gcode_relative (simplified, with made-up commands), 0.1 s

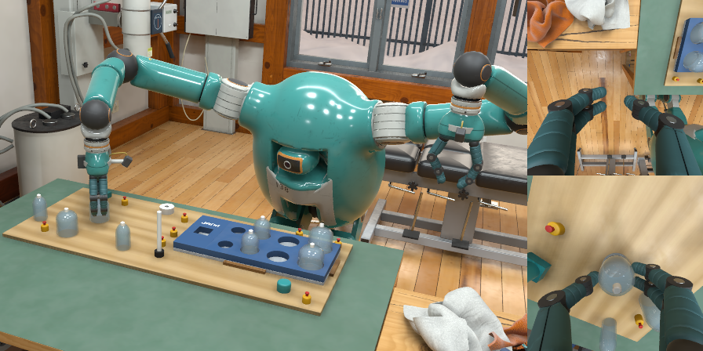R 512 -397 50, 0 0 -100, 79 61 0, 42, tips 0 -29 145, 12 30 146, -12 31 147. L 372 418 243, 1 0 -100, 0 -100 0, 24, tips 0 21 146, 12 -20 147, -12 -20 147. Base. Camera 1638 483 690, -87 -34 -36, -39 92 6

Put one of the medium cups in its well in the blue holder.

T1 G91 G1 X-1.4 Y5.8 Z2.0 A0.0 B0.0 C0.0 S26.7
T1 M100 (thumb) 0.0 1.3 0.5
T1 M100 (index) 0.0 -1.2 -0.1
T1 M100 (middle) 0.0 -1.2 -0.1
T2 G91 G1 X0.0 Y0.0 Z0.0 A0.0 B0.0 C0.0 S24.9
